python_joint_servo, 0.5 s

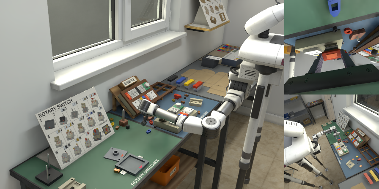R joints -89 75 87 95 53 91 86, 634 172 85, -5 -79 -62, 100 -6 0, 54. Torso joints 665. Base. Camera -41 1643 971, 44 -80 -42, -87 -49 3
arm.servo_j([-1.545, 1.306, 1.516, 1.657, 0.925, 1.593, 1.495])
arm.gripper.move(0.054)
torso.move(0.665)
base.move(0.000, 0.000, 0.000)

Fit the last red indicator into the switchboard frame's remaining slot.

arm.servo_j([-1.536, 1.477, 1.527, 1.848, 1.108, 1.501, 1.330])
arm.gripper.move(0.044)
torso.move(0.667)
base.move(0.000, 0.000, -0.001)
